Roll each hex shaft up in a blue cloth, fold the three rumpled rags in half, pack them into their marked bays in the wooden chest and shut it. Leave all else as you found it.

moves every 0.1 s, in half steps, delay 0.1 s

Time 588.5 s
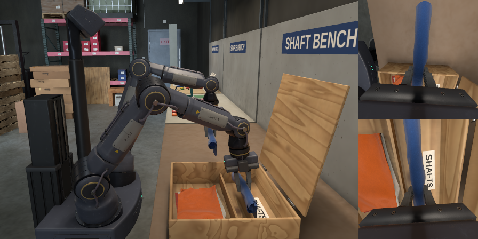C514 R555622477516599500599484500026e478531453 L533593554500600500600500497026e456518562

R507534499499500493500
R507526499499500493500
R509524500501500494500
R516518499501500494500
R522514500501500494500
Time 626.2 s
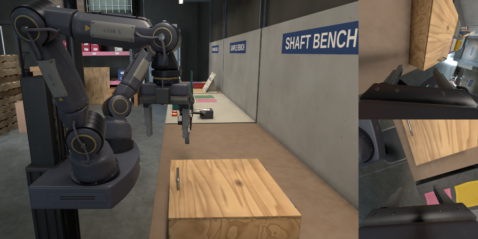C514 R490551417500600500598500480080e413482428 L508600566500565424501424435080e465497601

hold
hold
R496500498
hold
hold
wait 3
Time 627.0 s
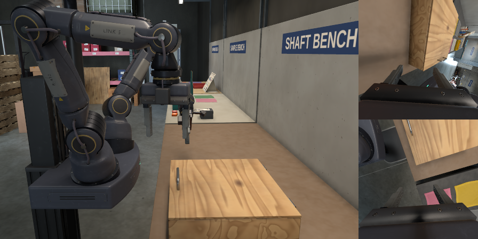C514 R489551417500600500598500480080e413482428 L508600566500565424501424435080e465497601

hold
hold
hold
hold
hold
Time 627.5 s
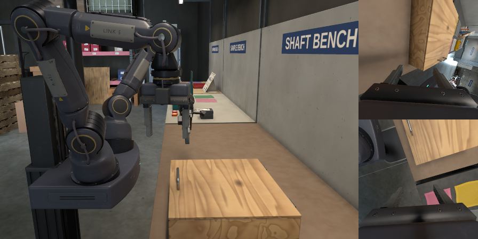C514 R489551417500600500598500480080e413482428 L508600566500565424501424435080e465497601

done
